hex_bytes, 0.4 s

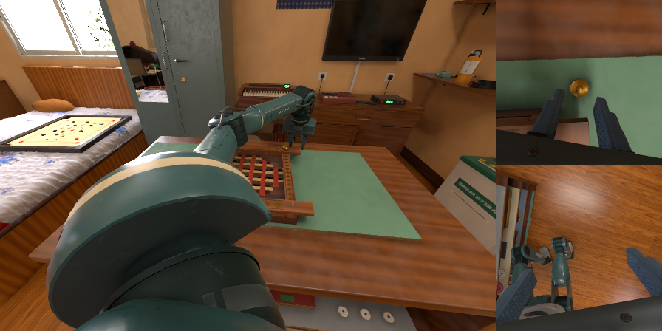R 427 88 -257, 0 100 0, 41 0 -91, 110. L 196 370 674, 8 97 21, 93 0 -36, 37. Base. Head 66 35. Camera 1229, 0 57 82, 100 0 0

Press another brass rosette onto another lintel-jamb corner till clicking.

8008008008008008000008027FC97480C816802AA2800800800800800
